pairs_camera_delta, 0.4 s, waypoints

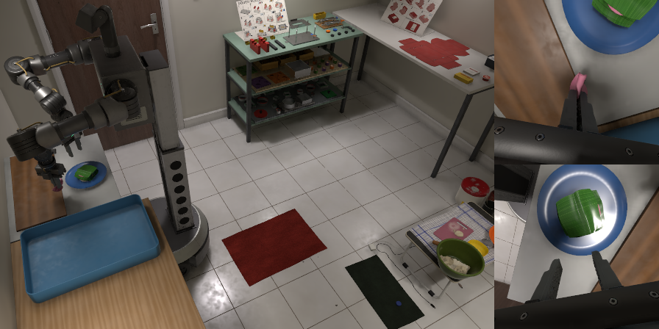R -839 -66 1919, -1 74 67, -44 60 -67, 47. L -862 94 1786, -1 74 68, 99 10 -9, 3. Base. Camera 1376, 1 -74 -67

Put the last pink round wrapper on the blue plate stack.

R: position x=-67 y=-73 z=+59 rotation rx=+0.1 ry=+5.1 rz=+4.7 | L: position x=+41 y=-77 z=+75 rotation rx=-0.2 ry=+4.0 rz=+3.1 grip=-3 | base forward=+0 left=+0 turn_left=+0.0
